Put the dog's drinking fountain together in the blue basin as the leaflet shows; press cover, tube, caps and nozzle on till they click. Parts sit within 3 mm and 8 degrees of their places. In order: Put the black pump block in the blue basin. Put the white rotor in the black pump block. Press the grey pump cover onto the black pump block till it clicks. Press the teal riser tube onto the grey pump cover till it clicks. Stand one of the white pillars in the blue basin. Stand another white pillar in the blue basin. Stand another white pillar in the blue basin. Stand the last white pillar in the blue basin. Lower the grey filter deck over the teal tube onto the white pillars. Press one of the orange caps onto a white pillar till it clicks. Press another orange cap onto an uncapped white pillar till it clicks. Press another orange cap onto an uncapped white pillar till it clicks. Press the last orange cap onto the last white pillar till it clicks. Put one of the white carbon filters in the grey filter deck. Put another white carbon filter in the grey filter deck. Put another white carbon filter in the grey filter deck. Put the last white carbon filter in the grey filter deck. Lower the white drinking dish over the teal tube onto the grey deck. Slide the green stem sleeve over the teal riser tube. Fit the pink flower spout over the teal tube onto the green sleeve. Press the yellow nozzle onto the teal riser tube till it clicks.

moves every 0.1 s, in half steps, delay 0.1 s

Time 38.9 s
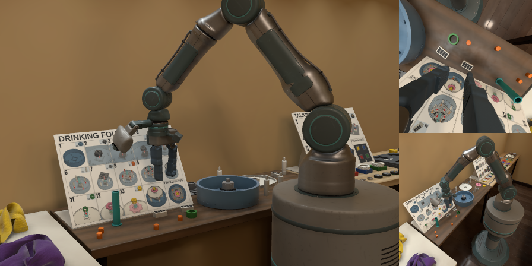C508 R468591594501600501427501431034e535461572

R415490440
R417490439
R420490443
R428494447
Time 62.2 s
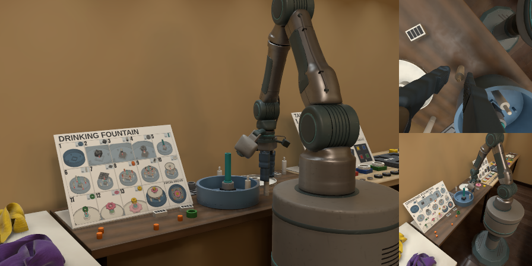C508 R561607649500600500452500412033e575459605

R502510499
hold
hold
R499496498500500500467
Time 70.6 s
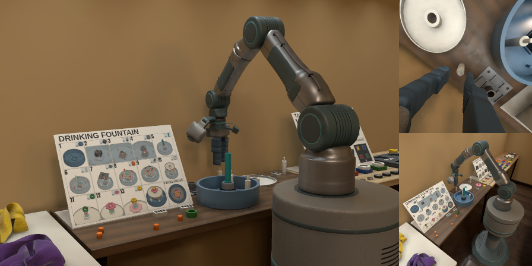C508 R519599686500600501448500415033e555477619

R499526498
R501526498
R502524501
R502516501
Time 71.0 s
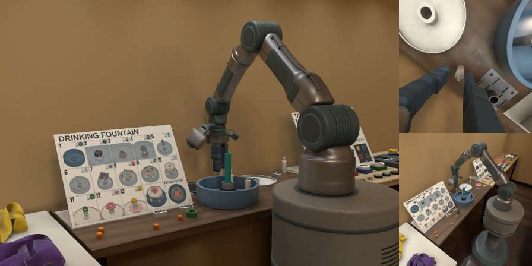C508 R519606686500600500448500415033e554480621

R502508499
R501502498
hold
R501498498500500500467
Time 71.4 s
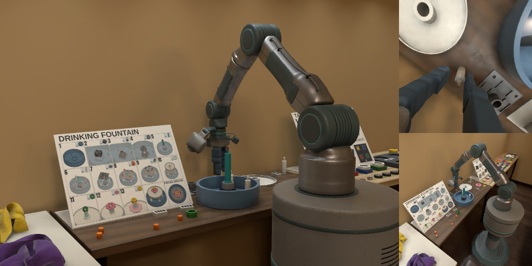C508 R519609686500600500448500415033e553481623

hold
hold
hold
hold
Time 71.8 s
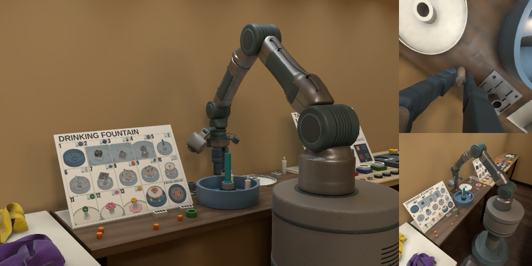C508 R520609686500600500448500415018e553481623

hold
hold
hold
R499486498
R499474496
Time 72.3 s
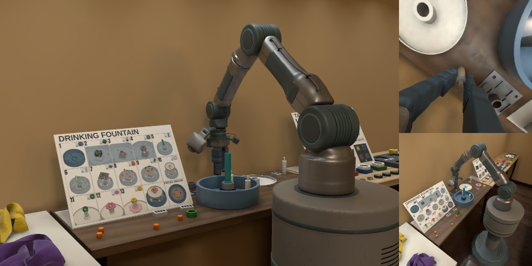C508 R520609686500600500448500415018e553481623

R498458486500496500500
R495446474500492500500
R490438455500488500500
R487438437498482501500
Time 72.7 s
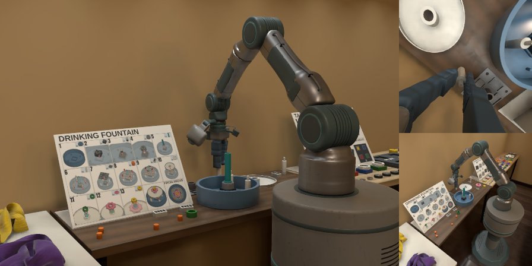C508 R519600683499600501451500413018e555476619

R484448419498476501500
R481458408496472501500
R479470400496470499500
R481478399496470499500
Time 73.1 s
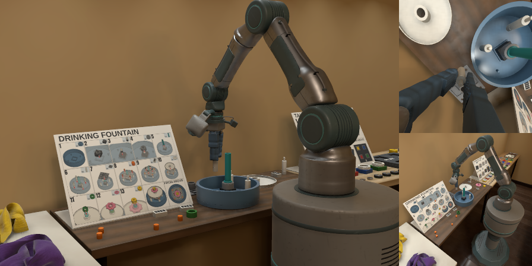C508 R515590665499600500468499405018e556465606

R481490399496470501500
R480500404496472501500
R484516419496476501500
R487530437496482501500
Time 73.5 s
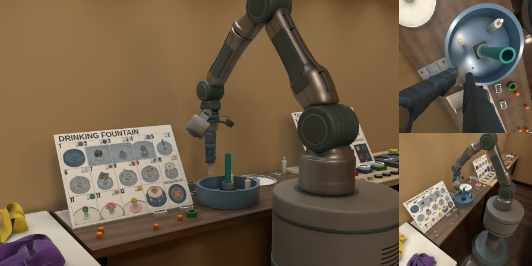C508 R511589645499600498489498401018e556459595

R493542458496488501500
R497544474498492501500
R501534487
R500518494
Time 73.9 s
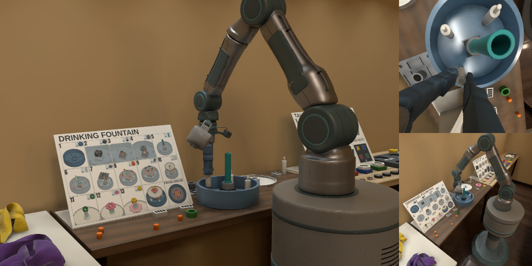C508 R509598637500600496497496400018e552460594

R501506498500500500500
hold
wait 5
R501498498
R501502496
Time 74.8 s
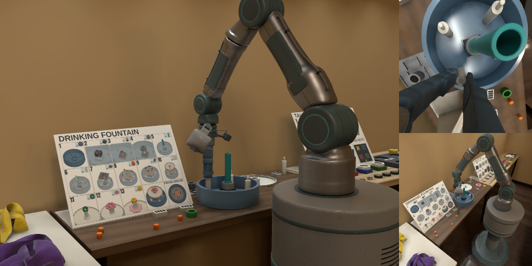C508 R509600637500600496497496400018e550462595

R501506496498500501500
R501508498
R502508499
R502506499
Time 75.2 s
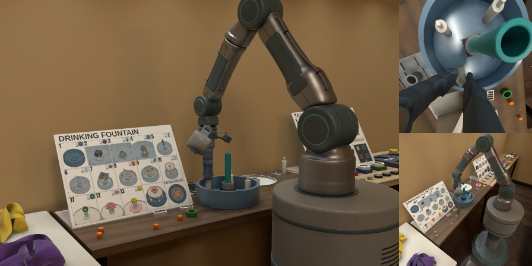C508 R509601637499600495497495400018e550462596

R501496498
hold
hold
hold
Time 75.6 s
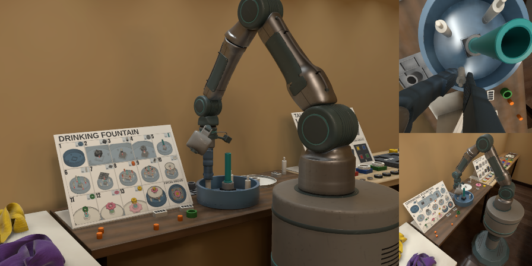C508 R509601636499600495497495400018e550462596

hold
hold
R502492499
R502488499
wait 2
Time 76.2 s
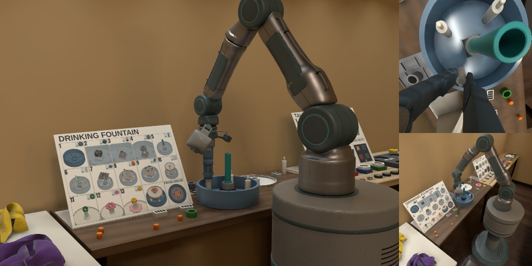C508 R509600637499600495497495400018e550462596

hold
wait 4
R499500498
R499502498
R501506498
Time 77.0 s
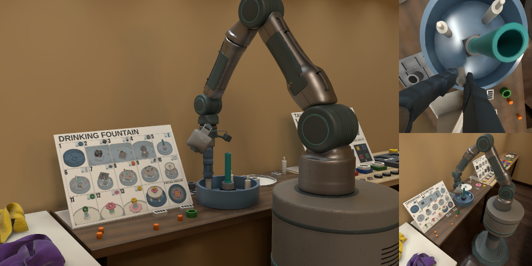C508 R509600637499600495497495400018e550462596

R502508499
R502508499
R501496498
hold
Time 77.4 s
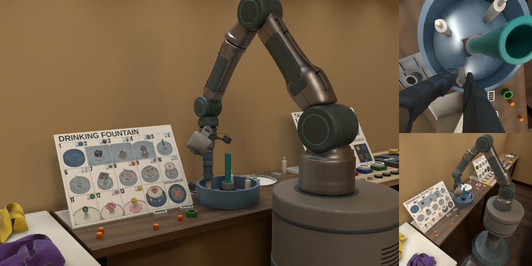C508 R509602637499600495497495400018e549463597

hold
hold
hold
hold
R502494499
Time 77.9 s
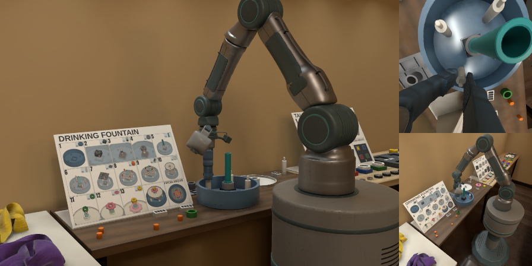C508 R509601636499600495497495400018e550462596

R502490499
hold
R499494498
hold
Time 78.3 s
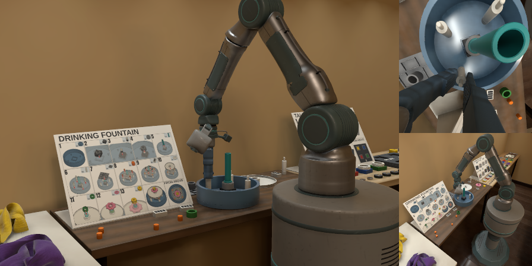C508 R509600637499600495497495400018e550462596

hold
R502498499
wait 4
R502500499501500502500
R502502499
R502506499
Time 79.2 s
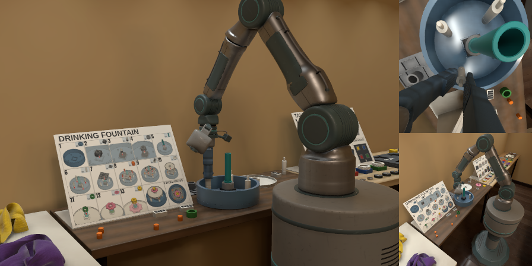C508 R509600637499600495497495400018e550462596

R502508499
R502508499
R501506498
R501506498
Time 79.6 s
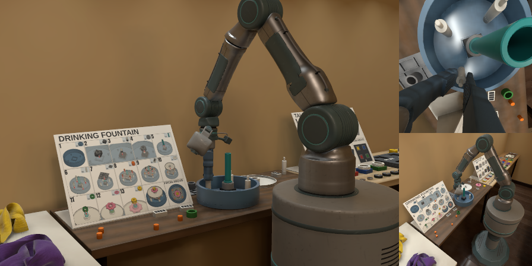C508 R509602637499600495497495400018e549463597

R501508498
R502508499
R502506499
hold
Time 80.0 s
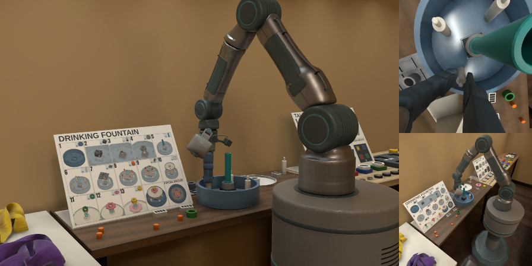C508 R509604637499600495497495400018e548464598

R501498498
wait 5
R500498500500500500510
R500498500500500500508
hold
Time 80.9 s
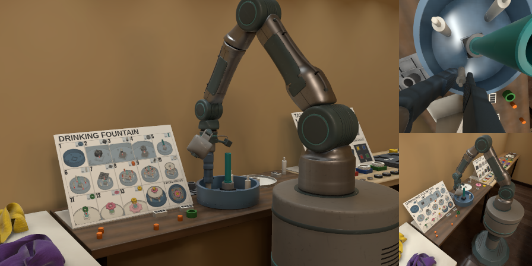C508 R509605637499600495497495400018e548464598

hold
hold
hold
R501494498
R501488496
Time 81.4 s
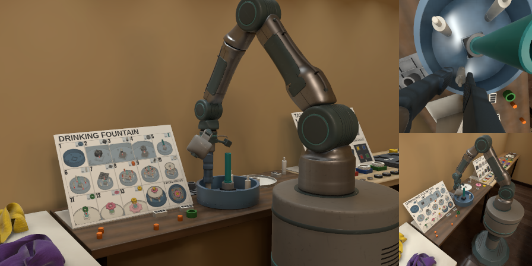C508 R509605637499600495497495400026e548464598

R503474497
R504460501500500500508
R511446511500504500500
R523440523500508500500
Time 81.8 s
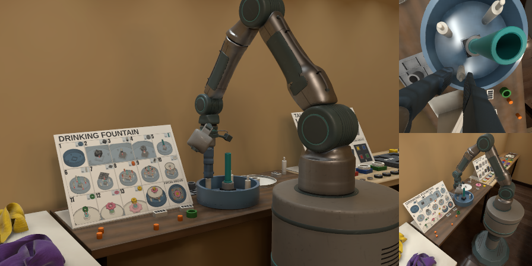C508 R509598637499600495497495400026e551461596

R539448543500512500500
R554460560502516499500
R564476574502520499500
R569490579502522499500
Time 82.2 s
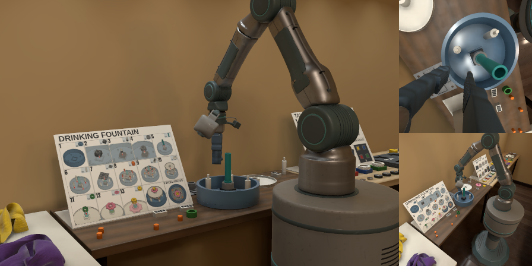C508 R519588647498600496487496401034e559458595

R572500582501522498500
R572504582501522498500
R572506582502524499500
R572506582504524499500
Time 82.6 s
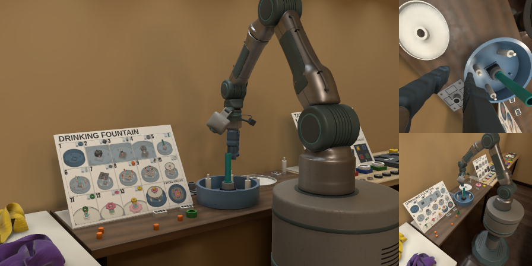C508 R534589665497600497470496405034e565460603

R572506582503522497500
R569506581503522497500
R569506581503524497500
R571506580504524499500
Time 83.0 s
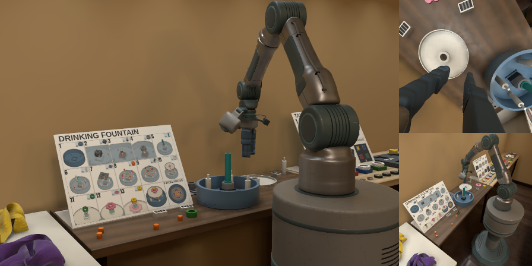C508 R549590683498600498454497411034e571465613

R571506580504522499500
R571506580501522498500
R569506581501522498500
R570506583503522497500
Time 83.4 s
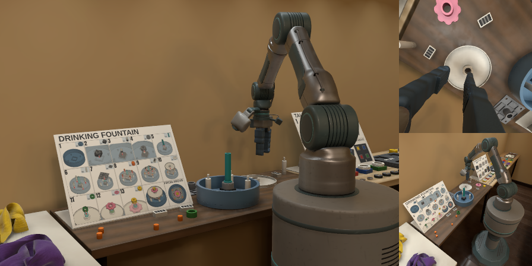C508 R565592701498600499440498420034e578473623

R569504581503522497500
R569504579504524499500
R568508577504522499500
R565510572503520497500
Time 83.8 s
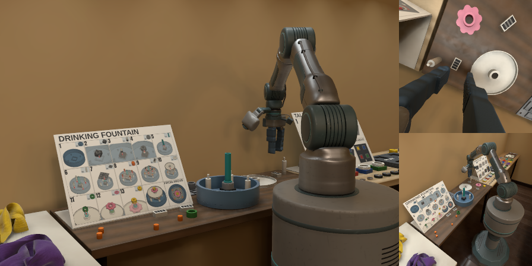C508 R580594719499600500427499432034e585483633

R554514560503516497500
R542516547501514498500
R524514529502508499500
R511508511502504499500
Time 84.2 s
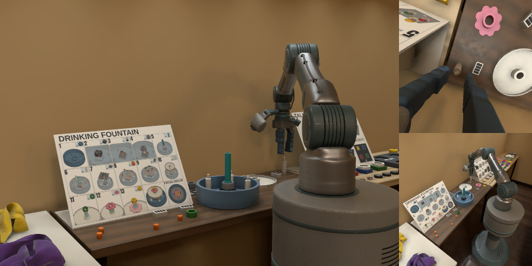C508 R591597731500600500419500441034e591497642

R502500501
R499498498502500499500
hold
hold
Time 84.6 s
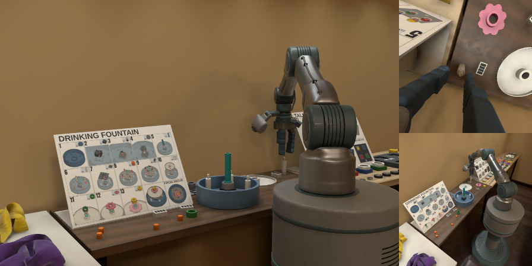C508 R592598733500600501419501442034e591499643

hold
hold
R499496496
hold
R499496496
R499496496
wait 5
R499508498
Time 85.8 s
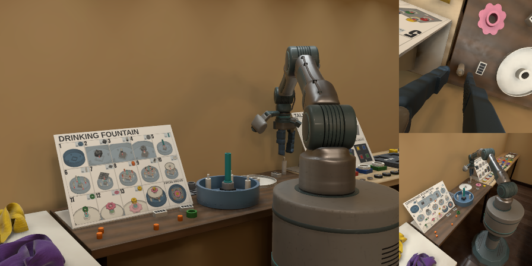C508 R592598732500600501419501441034e591499643

R499522498
R499528498
R499528496
R501526498
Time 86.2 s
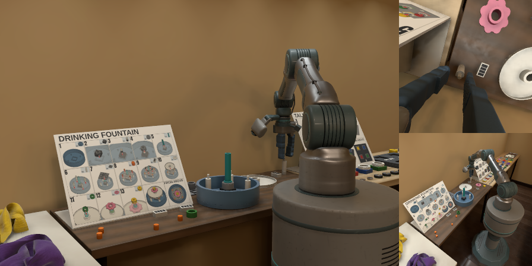C508 R591603733500600501419501441034e591501644

R502524499
R502516499
R501508498
R501500498
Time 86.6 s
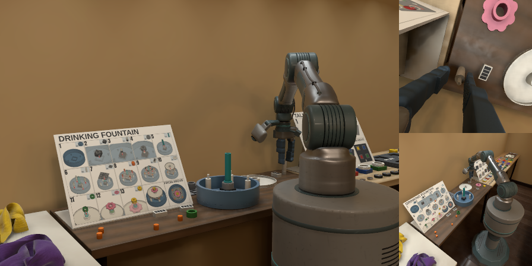C508 R592608733500600501419501441034e591504645

R501498498
R501498498500500500466
hold
hold
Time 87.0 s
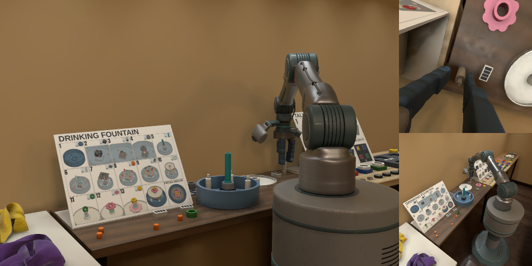C508 R592609733500600501419501441024e591504646

hold
hold
hold
R498484494
R494472487502502499500
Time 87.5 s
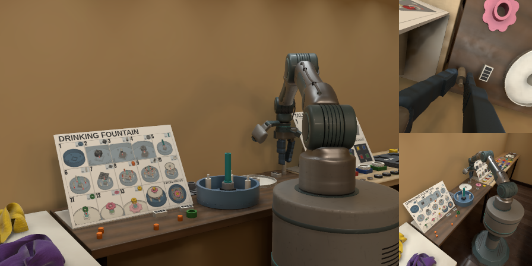C508 R592609733500600501419501441018e591504646

R487456468502506499500
R480448449500510500500
R471442429498514501500
R462444413498516501500
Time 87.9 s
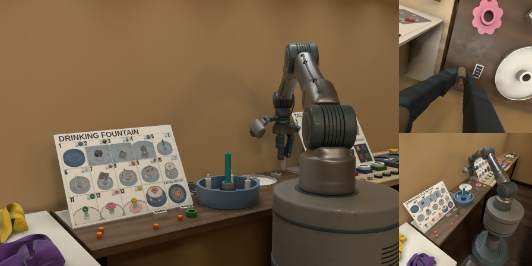C508 R590601727500600502417501445018e590494641

R458448406498518501500
R455454402498520501500
R453458403499520502500
R451460403499520502500
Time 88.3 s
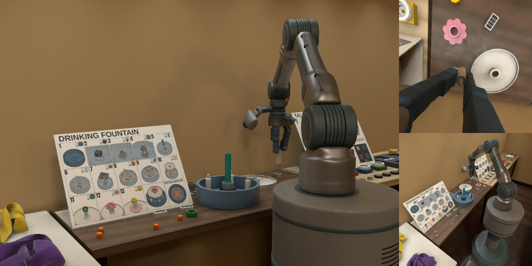C508 R581591708500600502410501457018e586475627

R449460404496520501500
R447462403496520501500
R447464403498520501500
R447464403499520502500
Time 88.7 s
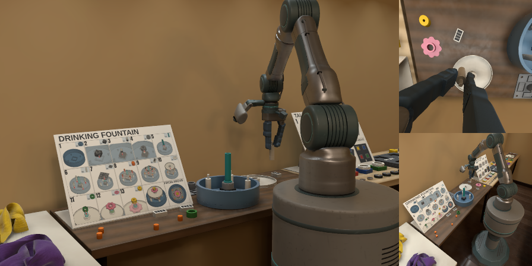C508 R570583688500600501404500471018e582462611

R443464406499520502500
R442464408498522501500
R442466408498522501500
R440466407499520502500
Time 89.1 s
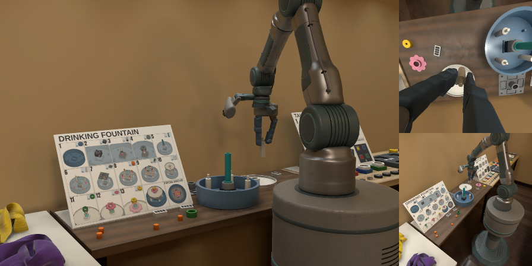C508 R558576668499600502401499486018e579453595

R438468407499520502500
R436472408498522501500
R434482408496522501500
R432492409497522503500
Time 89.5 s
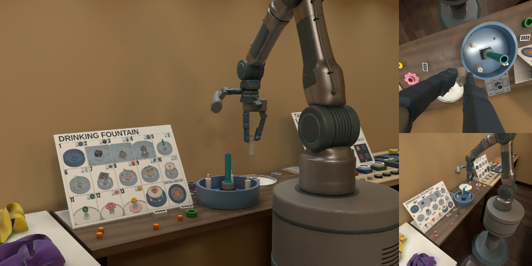C508 R545570649499600502400499502018e577447580

R432506411499522502500
R435522412499522502500
R440546425499518502500
R448566437499516502500
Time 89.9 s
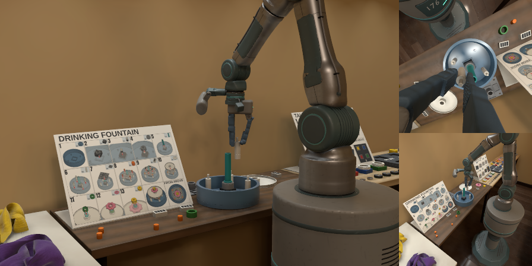C508 R530571630499600502402498518018e576446571

R461582457499512502500
R475588469501508502500
R487582483
R494566491501502502500
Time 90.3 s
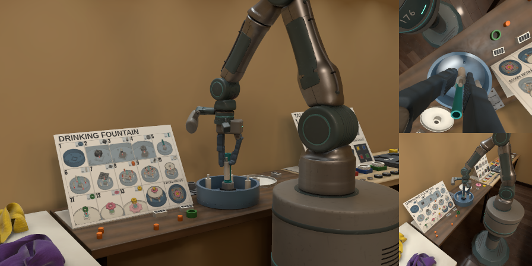C508 R522588620498600502404498527018e565449577

R498546494
R499528496
hold
R502502499
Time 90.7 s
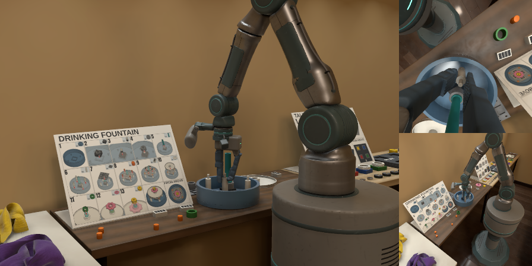C508 R520599618497600502404497528018e558453583

hold
hold
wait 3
R502498501
hold
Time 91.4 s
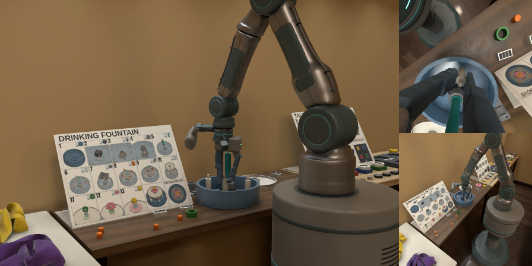C508 R520600618497600502404497528018e557454584

hold
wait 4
R500500500
R500502500499500502500
R499504498
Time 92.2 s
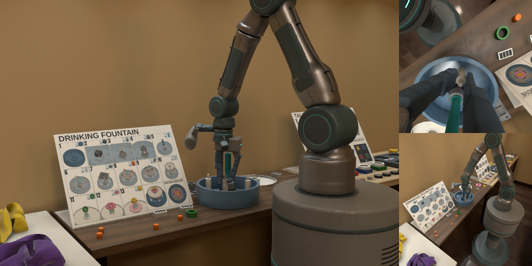C508 R520600619497600502404497528018e557454584

R501506498
R501508498
R502508499
R502496499
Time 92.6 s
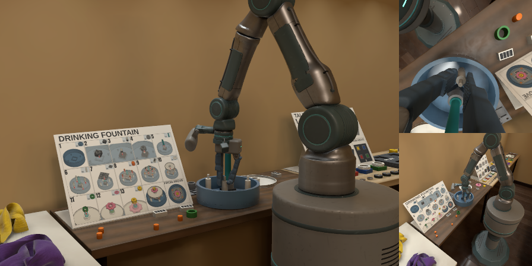C508 R520602619496600501404496528018e556455585

hold
hold
hold
hold
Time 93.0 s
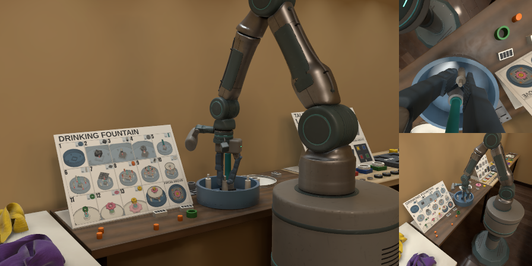C508 R520601619496600501404496528018e556454585

hold
R501494498
R501490498
hold
R500496500
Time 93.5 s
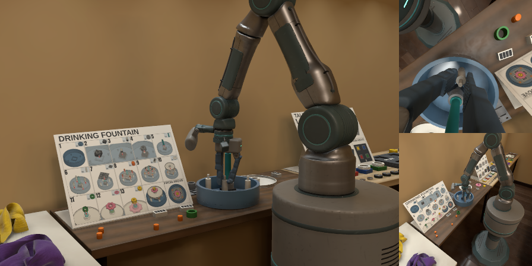C508 R520601619496600501404496528018e557454585

hold
hold
hold
hold
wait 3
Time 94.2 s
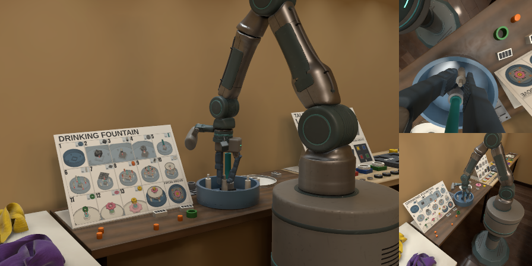C508 R520600619496600501404496528018e557454585

R504500499
R504504499
R502506499
R501508498
R501508498
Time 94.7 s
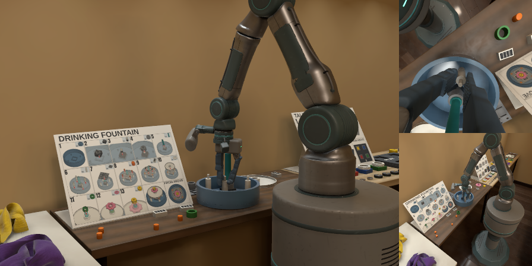C508 R520602619496600501404496528018e556454585

R501508498
R500508500
R500508500
R502504499
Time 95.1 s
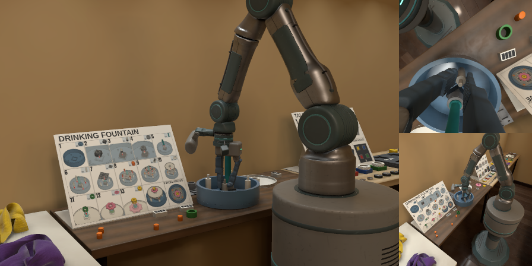C508 R520604619496600501404496528018e555456587

hold
hold
hold
R501498498500500500510
R501498498500500500508
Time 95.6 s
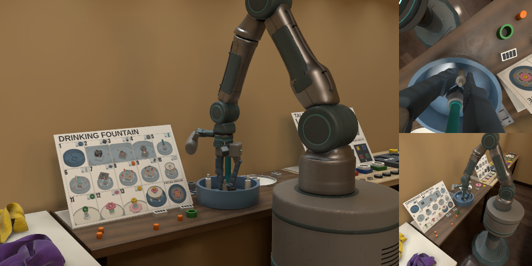C508 R521605619496600501404496528018e554456587

hold
hold
hold
hold
